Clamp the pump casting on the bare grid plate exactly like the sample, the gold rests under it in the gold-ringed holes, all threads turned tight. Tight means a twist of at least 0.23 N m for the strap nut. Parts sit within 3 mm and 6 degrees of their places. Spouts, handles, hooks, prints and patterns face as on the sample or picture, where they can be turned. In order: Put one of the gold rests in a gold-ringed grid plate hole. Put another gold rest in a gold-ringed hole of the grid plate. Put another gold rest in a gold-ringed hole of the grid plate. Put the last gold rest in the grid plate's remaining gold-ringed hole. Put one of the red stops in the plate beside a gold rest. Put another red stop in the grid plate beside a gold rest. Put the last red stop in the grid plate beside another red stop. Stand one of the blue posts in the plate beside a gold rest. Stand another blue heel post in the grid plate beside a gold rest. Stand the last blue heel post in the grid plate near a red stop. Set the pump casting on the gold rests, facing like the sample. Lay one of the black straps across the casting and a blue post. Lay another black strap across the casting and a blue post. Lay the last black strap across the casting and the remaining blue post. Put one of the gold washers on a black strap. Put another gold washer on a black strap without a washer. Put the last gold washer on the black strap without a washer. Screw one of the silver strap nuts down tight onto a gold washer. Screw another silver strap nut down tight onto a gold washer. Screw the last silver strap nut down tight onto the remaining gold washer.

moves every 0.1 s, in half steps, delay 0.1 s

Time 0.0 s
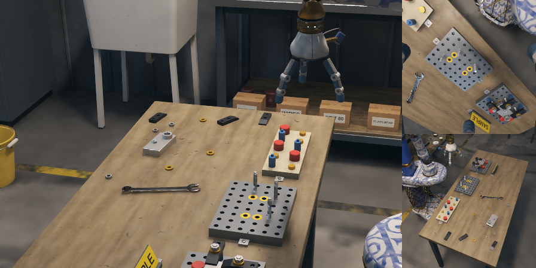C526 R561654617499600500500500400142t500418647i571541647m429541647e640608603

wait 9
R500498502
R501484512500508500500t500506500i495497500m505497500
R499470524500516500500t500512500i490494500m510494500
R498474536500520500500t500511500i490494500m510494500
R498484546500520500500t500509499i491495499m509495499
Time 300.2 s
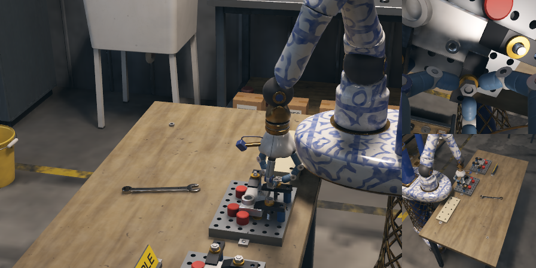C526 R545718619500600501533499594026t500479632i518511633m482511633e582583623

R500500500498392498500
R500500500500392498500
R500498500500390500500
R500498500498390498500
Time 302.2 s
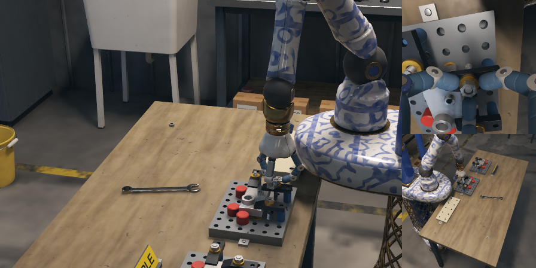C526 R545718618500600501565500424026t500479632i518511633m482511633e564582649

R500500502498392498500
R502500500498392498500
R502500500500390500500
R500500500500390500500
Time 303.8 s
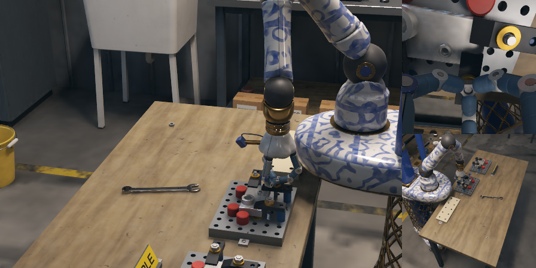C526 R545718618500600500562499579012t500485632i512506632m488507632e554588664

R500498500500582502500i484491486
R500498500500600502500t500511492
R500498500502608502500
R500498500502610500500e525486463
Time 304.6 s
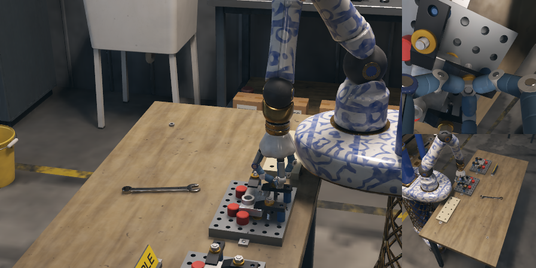C526 R545718618500600500587500451012t500486632i512507632m488507632e562583652

R498498500500608502500
R500498500500608500500
R500498500502610500500
R500498500502610500500
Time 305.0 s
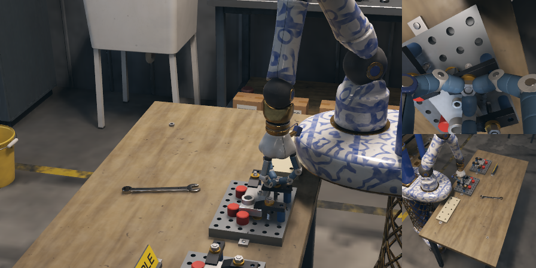C526 R545718618500600500522500402012t500486632i512507632m488507632e566582646

R500498500500608502500
R500498500500608502500
R500498500502608500500
R500498500502608500500
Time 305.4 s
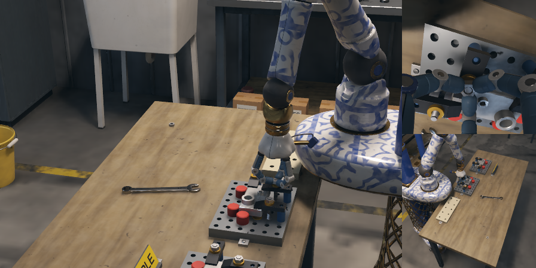C526 R545718618500600500442500419012t500485632i512507632m488507632e570581641

R502498500500610502500i483492487m516492487
R502498500500610502500
R502498500502608500500
R502498500502608500500
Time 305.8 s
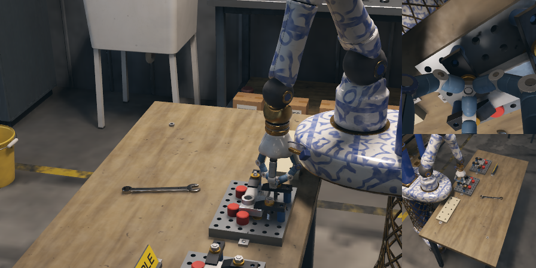C526 R545718618500600500401500489012t500486632i511507632m488507632e573581637

R502498500502608502500
R502498500500610502500
R502498500500610502500
R502498500502608500500
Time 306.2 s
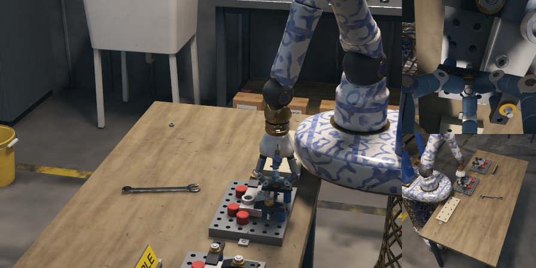C526 R545718618500600500425500566011t500486631i511507632m488508632e576582632

R502498500502608500500
R502498502500608502500e522506468
R502498502500610502500
R502498500502606500500t500508495i487493491m512493491
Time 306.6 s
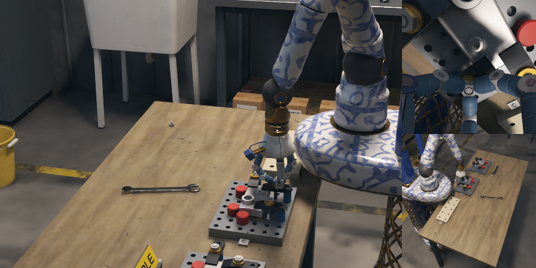C526 R545718619500600500499500600011t500486631i511507632m489508632e580583626

R500498500502590500500t500503498i495498497m505497497
R502498502502570502500t500499500i500501500m499500500
R502498502502538502500t500499500i501501500m499501500
R500500500500512500500t500498500i501501500m498501500
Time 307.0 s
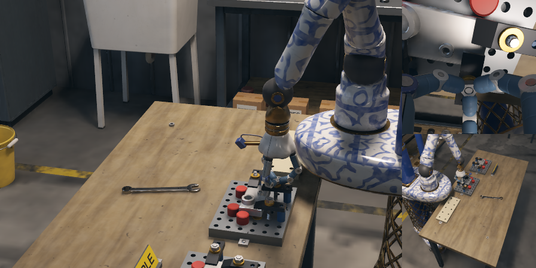C526 R545718619500600500563500578013t500485632i512507633m488508633e584584620

Rt500498499i501501499
Rt500495499i505503499m495503499
Rt500496500i506503499
Rt500497501i504502500m496501500
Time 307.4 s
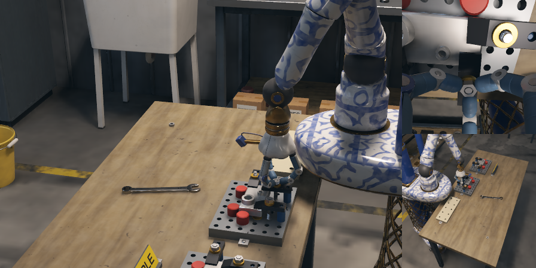C526 R545718619500600500567500574018t500482631i514509632m486509632e584584620

R500498502500494500500
R500498500500472500500
R502496500500444500500
R502498500500418500500
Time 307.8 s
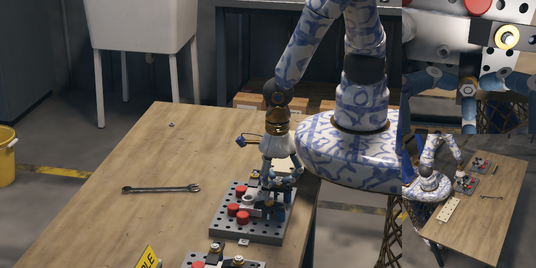C526 R545718619500600500560500580026t500479632i518511632m482510632e584584620

R500500500500400500500
R498498500500394498500
R500498500500392498500
R500500500498392498500
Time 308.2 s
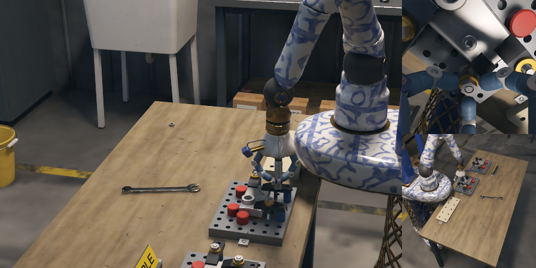C526 R545718619500600501493499600026t500479632i518511632m482510632e581582626

R500500500498392498500
R500500500498392500500
R500500500500392500500
R500498500500392498500
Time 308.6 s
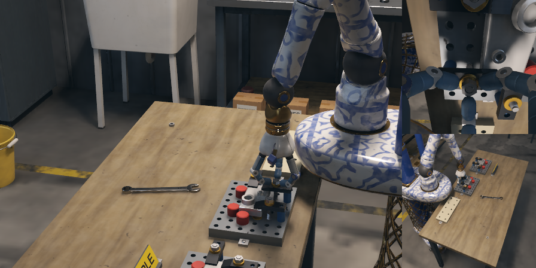C526 R545718618500600500421500562026t500479632i518511632m482510632e577581631

R500498500500392498500
R500500500498392498500
R500500500498392498500
R498500500500392498500
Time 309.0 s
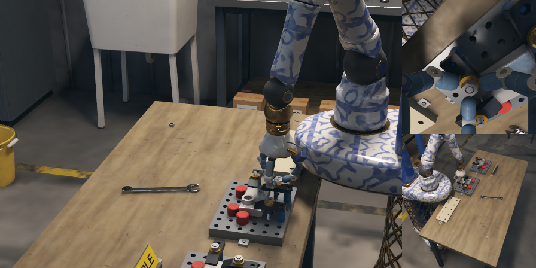C526 R545718618500600500401500483026t500479632i518511632m482510632e573581636

R500500498500392500500
R500500500498392500500
R500498502500392498500
R500498502500392498500
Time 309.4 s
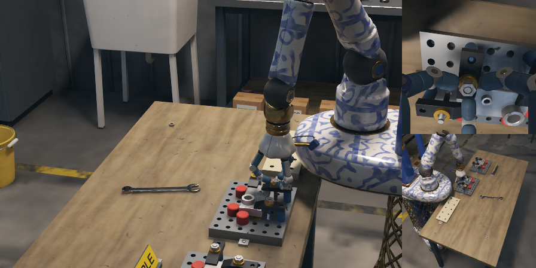C526 R545718618500600500446500416026t500479632i518511632m482510632e570581641

R500500500500392498500
R502500500500392498500
R502500500500392498500
R500500502498392498500
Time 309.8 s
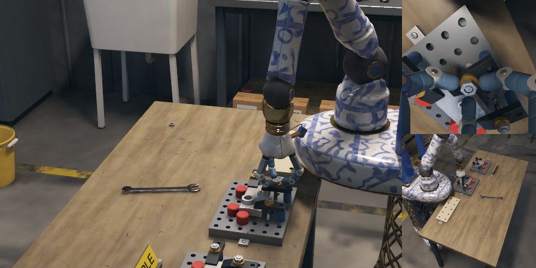C526 R545718618500600501526501403026t500479632i518511632m482510632e566582646

R500500502498392498500
R500500500500392500500
R500500500500392500500
R502500502500392498500
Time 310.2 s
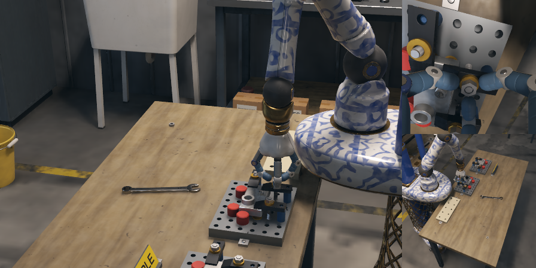C526 R545718618500600500589500454026t500479632i518511632m482510632e562583652

R500500502498392498500
R500500500498392498500
R500500500500394500500t500503500i498498500m502499500e485512524
R500498500500410500500t500505500i496497500m504498500
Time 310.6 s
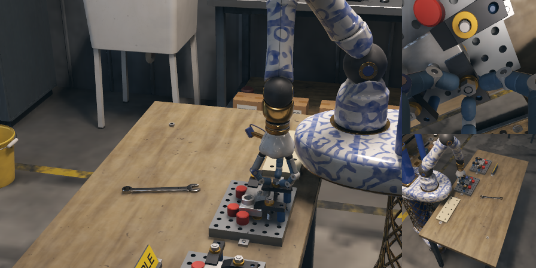C526 R545718619501600500594499535026t500479632i518511632m482510632e557586659

R502498500500432500500t500505500m504498500
R500500500498462500500t500504500i496498500m504498500
Rt500503500i496498500m504498500
Rt500498500i496498500m504498500
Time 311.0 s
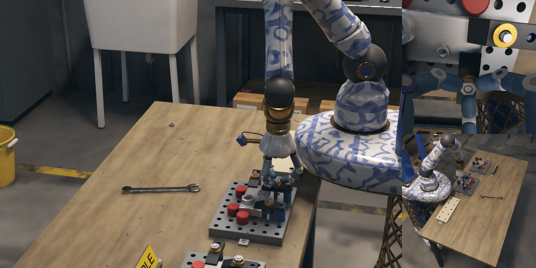C526 R545718618500600500564500577017t500484632i514508632m486508632e555587663

Ri496498500m504498500
R500500502500504500500t500508495i490494492m510494492
R500500500500528500500t500517488i480489481m520489481
R500500500500556500500t500522483i474485471m526485470
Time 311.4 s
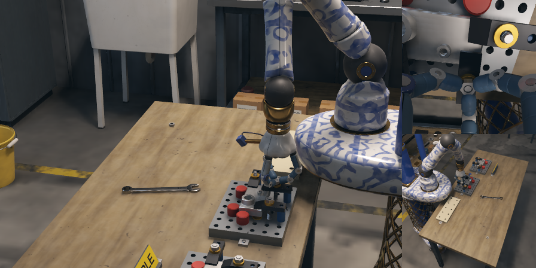C526 R545718619500600500564500577013t500484632i512506633m488507633e555587663

R500500500502582500500t500521484i475486473m526485472
R500500500502600500500
R500500500500606502500
R500500500500606502500
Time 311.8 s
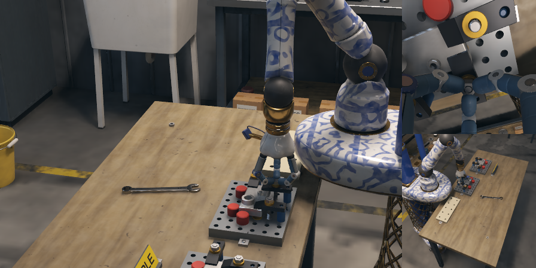C526 R545718618500600500596499528011t500486631i511507632m488507632e558585659

R500500500502608500500
R500500500502608500500
R500500500500608502500
R500500500500608502500
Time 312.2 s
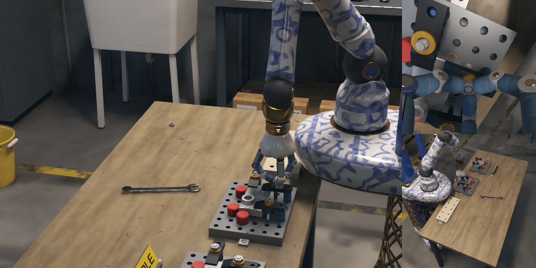C526 R545718618500600500586500449011t500486632i511507632m488507632e562583652

R500500500500608500500
R500500500500608500500
R500500500502608500500
R500500500502606500500
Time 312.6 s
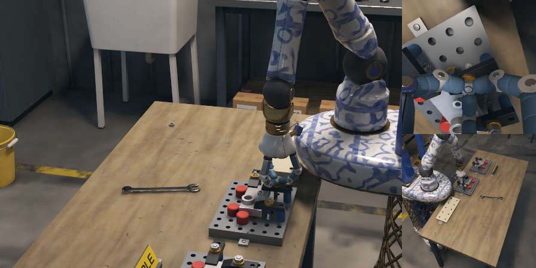C526 R545718618500600500520500402011t500486632i511507632m488507632e566582647

R500500500500606502500
R500500500500608502500
R500500500502608500500
R500500500502608500500
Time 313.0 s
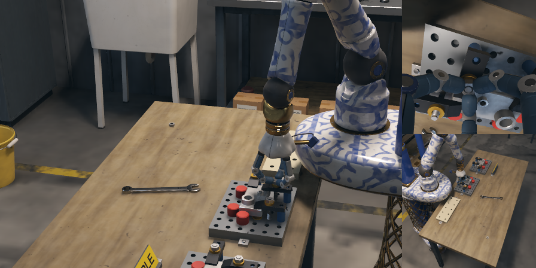C526 R545718618500600500442500419011t500486632i511507632m488507632e570581642

R502500500500608502500e520500470
R502500500500608502500
R502500500502606502500
R502500500502606500500t500520483m527485471
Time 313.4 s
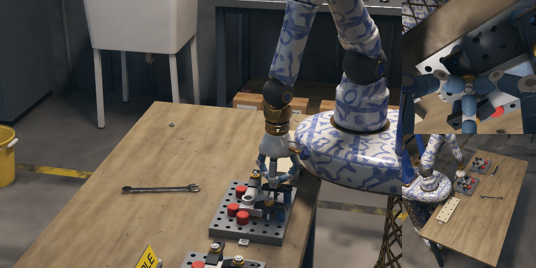C526 R545718618500600500401500488011t500486632i511507632m488507632e573581636

R502500500500606500500
R502500502500608502500
R502500502502608502500
R502500500502608500500
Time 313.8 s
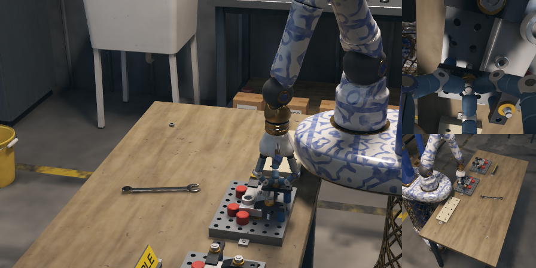C526 R545718618500600500424500565011t500486632i511507632m488507632e577581631

R502500500502608500500
R502500500502606500500
R502500502502608502500
R502500502500608502500
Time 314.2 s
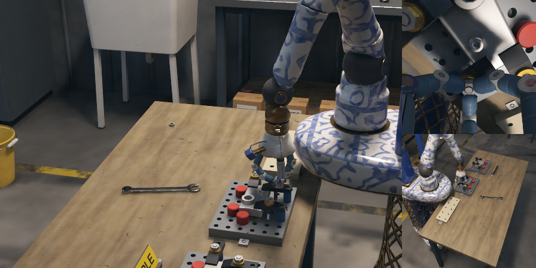C526 R545718619500600500496500600011t500486632i511507632m488507633e580582626

R502500502500608500500
R502500502502604500500
R502500500502590500500
R502500502500570500500
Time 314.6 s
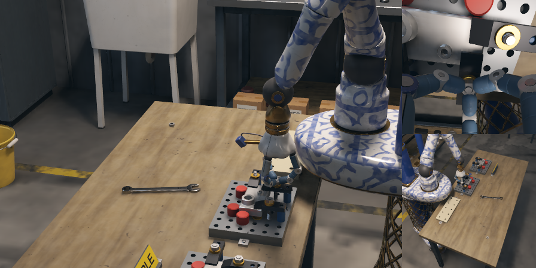C526 R545718619500600500570500571011t500486632i511507632m488507632e584584620

R502500502500538500500
R502500502502514500500i473486473
hold
hold
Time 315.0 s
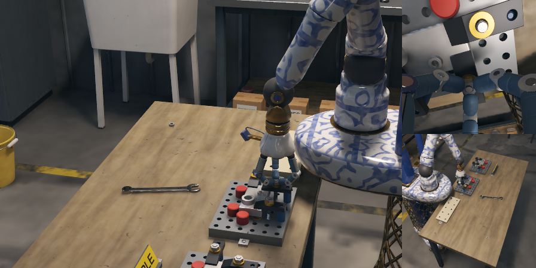C526 R545718619500600500589500545012t500486632i513507632m489508633e587585617

Rt500516487i477489480m521487479
Rt500506496i491496494m508495494
Rt500499500i500500501m500500501
Rt500498500i501501500m499501500
Rt500498500i502501500m498501500
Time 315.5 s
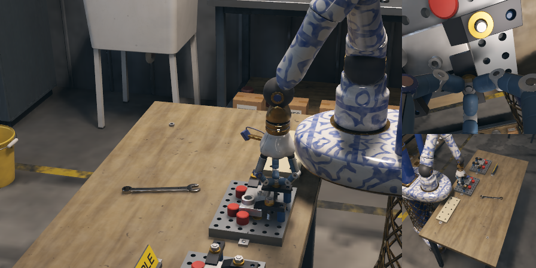C526 R545718619500600501590500544012t500485632i513506633m489508633e587585617

R500502502t500498500i502502500m498501500
Rt500495500i505503500m494503500
Rt500494500i504503500m494502499
Rt500496500
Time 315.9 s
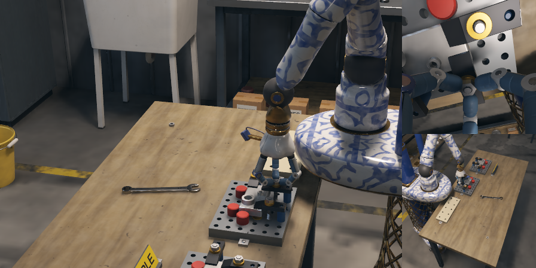C526 R545718619500600501590500544019t500482632i515508633m486510633e586585617

Rt500499500m498500500
hold
hold
R500486500i501501500m499500500
R500470504500496500500t500499500
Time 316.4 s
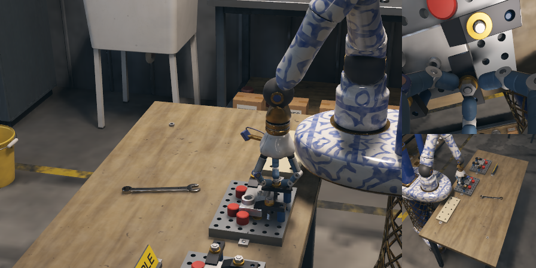C526 R545718619500600501590500544026t500479632i518510633m482511633e586585617

R489462521500488500500
R475464543500480500500
R459476572500470498500
R448488594500460498500
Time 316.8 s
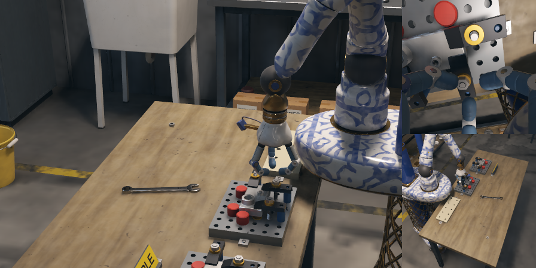C526 R542711624500600500585500552028t500478632i519511633m481511633e589581623

R443496604500454500500
R441500606500450500500
R441500606500448500500
R441500606500446500500
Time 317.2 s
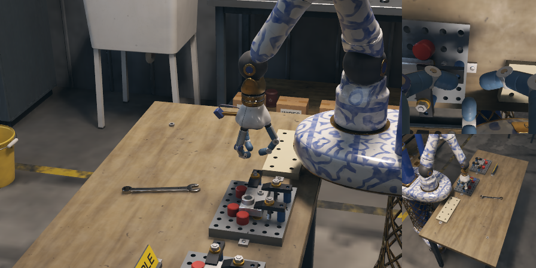C526 R530710645501600500563500578028t500478632i519511633m481511633e576581634

R441500606500444502500
R441500606502442502500
R443498606502440502500
R443498606500440500500
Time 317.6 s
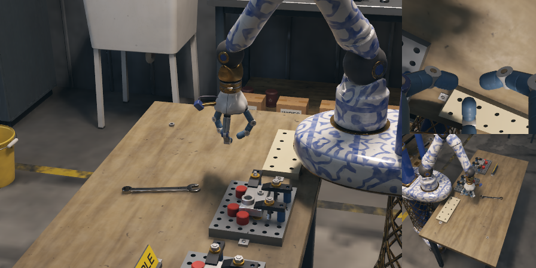C526 R517710669500600500525500597028t500478632i519511633m481511633e563584645

R440500608500440500500e449530556
R440500608500440502500
R441500606500442502500
R441498606500442500500
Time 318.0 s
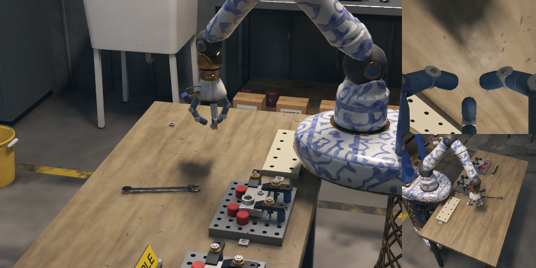C526 R503710692501600500480500598028t500478632i519511633m481511633e551590659

R441500604500442500500
R443500604500442502500
R443502606500444502500
R441506606502446502500
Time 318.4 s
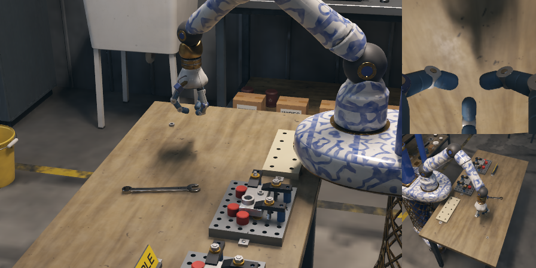C526 R490709716501600500439501580028t500478632i519511633m481511633e543600675

R439518603502448502500
R444532598500450502500
R452558583500454502500
R462578564502458502500
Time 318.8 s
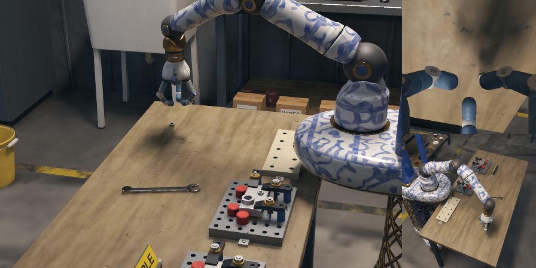C526 R478713738501600500413501550028t500478632i519511633m481511633e536619693

R475576537502468502500
R488560515500478502500
R496534503502488502500
R498512500
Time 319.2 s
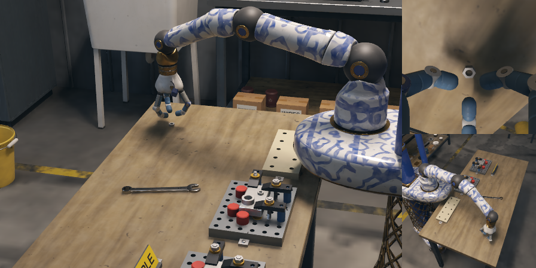C526 R472728748501600500404501527028t500478632i519511633m481511633e534639703

hold
hold
R502506500
R502516500
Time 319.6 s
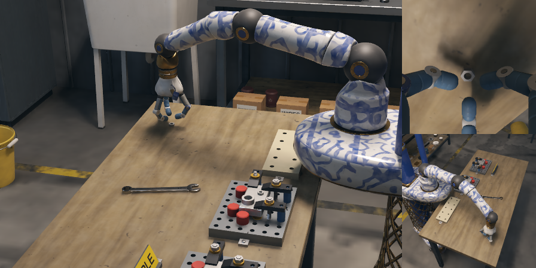C526 R472730748500600501403500525028t500478632i519511633m481511633e534640703

R502526500
R500530500
R500526498
R500518500
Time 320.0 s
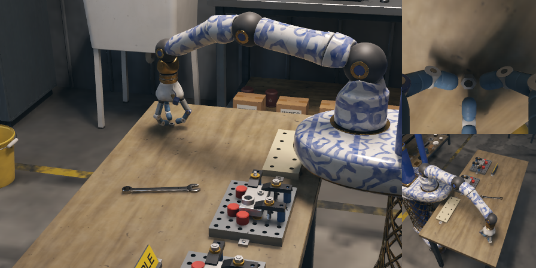C526 R472735748500600501403500525028t500478632i519511633m481511633e533643703

hold
R500502500
Rt500503500i498499500m502499500
Rt500505500i496498500m504498500
hold
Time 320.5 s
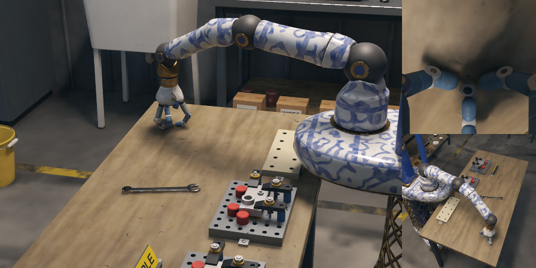C526 R472737748500600501403500525028t500478632i519511632m481511632e533644703

R502502500498500500500t500504500i496498500m504498500
Rt500503500i496498500m504498500
Rt500503500m504498500
Rt500503501i496498501m504497501
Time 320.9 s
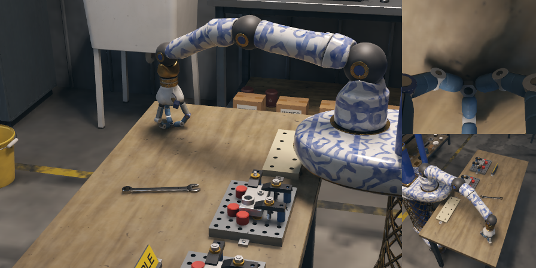C526 R472737748500600500403500525017t500484632i514508632m486509632e533644704

Rt500499500i500500501m500499500
Rt500504497i494496496m506496496
Rt500509493i488493490m512493490
R500502500t500512491i484491486m516491486
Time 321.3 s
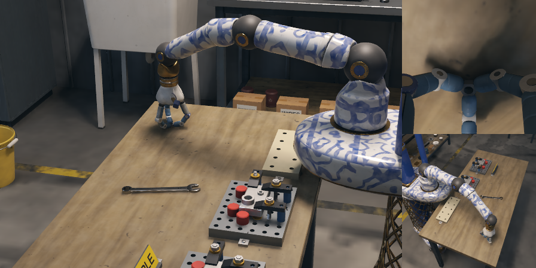C526 R472737748500600500403500525014t500484632i513507632m487507632e533644704

Ri485492488m515491488
Rt500511493
hold
hold
R500486500500498500500
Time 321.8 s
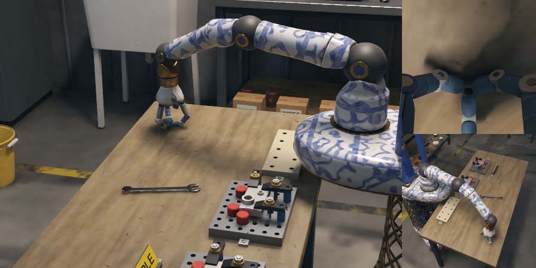C526 R472738748500600500403500525012t500486631i512507631m488507631e533645704

R500468498500490500500
R505438491500468500500
R511414479500444500500
R521406456500424500500
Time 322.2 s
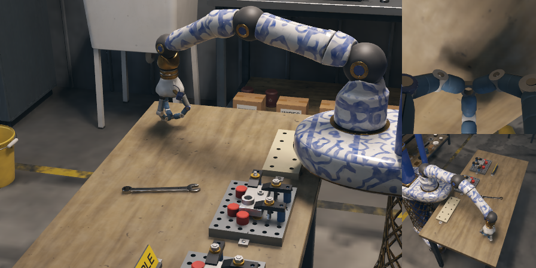C526 R473728747500600500400500508012t500486631i512507631m488507631e534638703

R534412436498412498500
R543430417498406498500e538388456
R546450407498404498500
R548468403498404498500
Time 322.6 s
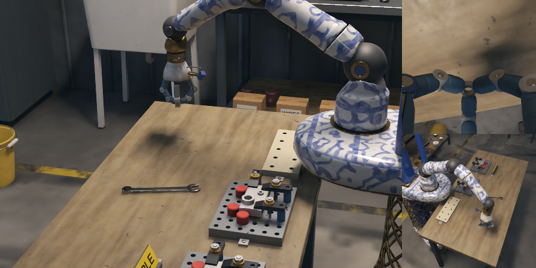C526 R481711732499600500417499444012t500486631i512507631m488507631e541612695

R548480405498404498500
R548490407498404498500
R545496409498404498500
R545498411498406498500
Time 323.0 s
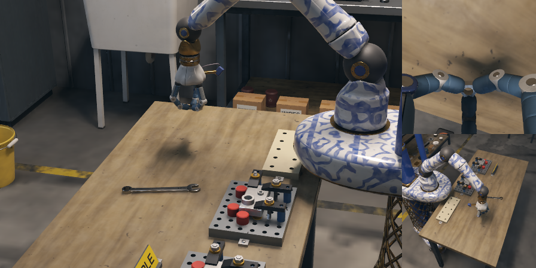C526 R491707711499600501476500403012t500486631i512507631m488507631e551596688

R545500411498406498500
R543500411498406498500
R543500411498404498500
R543500413498406498500
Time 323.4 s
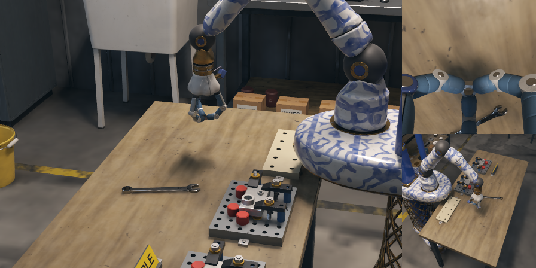C526 R501707691500600501547501412012t500486631i512507631m488507631e559588684

R545500413498406498500
R545500411498406500500
R545500409498406500500
R546500407498406498500
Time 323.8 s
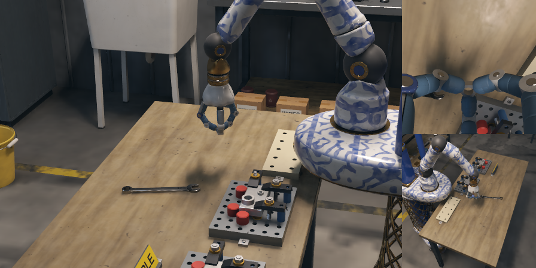C526 R511707671499600501594501465012t500486631i512507631m488507631e564584680

R548500403498406498500
R550500401498406498500e504498500
R553500398498408498500e489512523
R551504395498412498500e472524531
